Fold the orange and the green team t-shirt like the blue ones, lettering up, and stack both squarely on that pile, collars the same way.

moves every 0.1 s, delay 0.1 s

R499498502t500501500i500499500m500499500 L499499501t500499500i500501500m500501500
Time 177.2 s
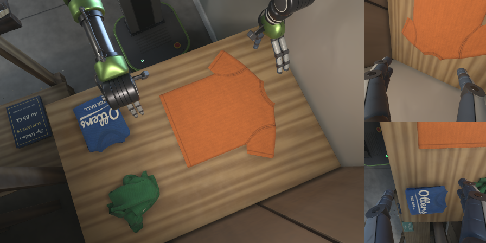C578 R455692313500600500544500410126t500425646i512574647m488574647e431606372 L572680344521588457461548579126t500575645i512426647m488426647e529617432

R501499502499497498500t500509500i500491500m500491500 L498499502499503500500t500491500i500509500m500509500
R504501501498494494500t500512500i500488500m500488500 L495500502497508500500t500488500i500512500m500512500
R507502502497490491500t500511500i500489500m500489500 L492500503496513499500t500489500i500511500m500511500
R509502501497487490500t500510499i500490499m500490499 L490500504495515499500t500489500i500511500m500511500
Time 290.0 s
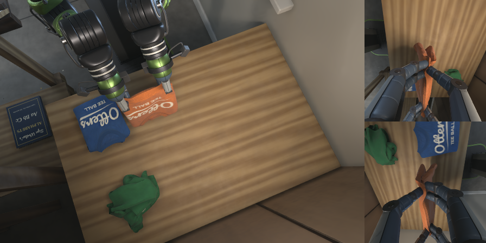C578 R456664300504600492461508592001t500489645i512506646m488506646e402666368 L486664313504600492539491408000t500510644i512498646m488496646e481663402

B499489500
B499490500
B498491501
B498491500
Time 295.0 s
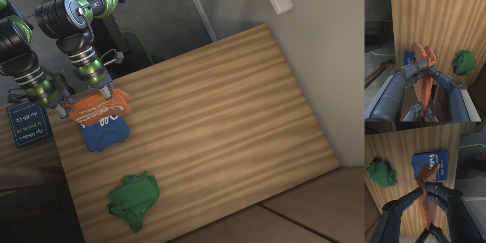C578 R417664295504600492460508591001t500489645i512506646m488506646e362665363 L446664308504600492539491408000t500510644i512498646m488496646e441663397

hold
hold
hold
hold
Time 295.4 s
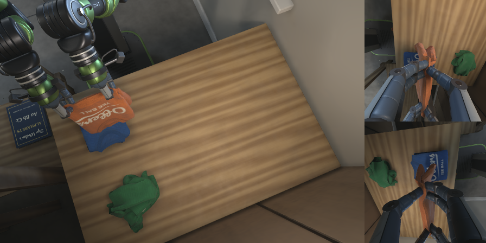C578 R417664295504600492460508591001t500489645i512506646m488506646e362666363 L446664309504600492539491408000t500510644i512498646m488496646e441663397

hold
hold
hold
hold
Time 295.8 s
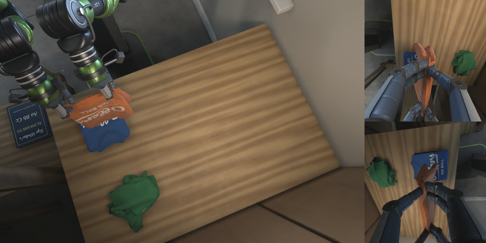C578 R417664295504600492460508591001t500489645i512506646m488506646e362666363 L446664309504600492539491408000t500510644i512498646m488496646e441663397

hold
hold
hold
hold
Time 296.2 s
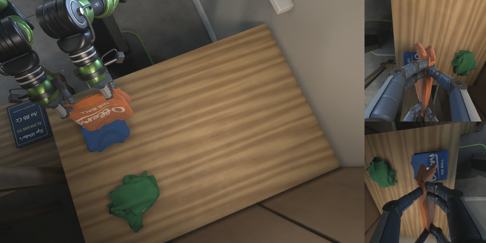C578 R417664295504600492460508591001t500489645i512506646m488506646e362666363 L446664309504600492539491408000t500510644i512498646m488496646e441663397

hold
hold
hold
hold
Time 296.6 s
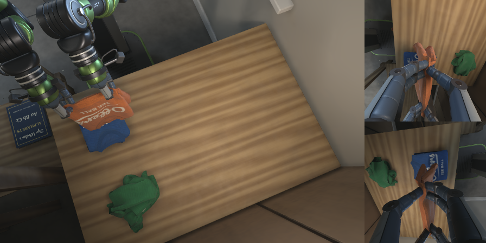C578 R417664295504600492460508591001t500489645i512506646m488506646e362666363 L446664309504600492539491408000t500510644i512498646m488496646e441663397

hold
hold
hold
hold
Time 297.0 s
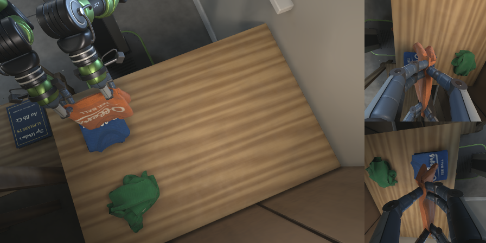C578 R417664295504600492460508591001t500489645i512506646m488506646e362666363 L446664309504600492539491408000t500510644i512498646m488496646e441663397

hold
hold
hold
hold
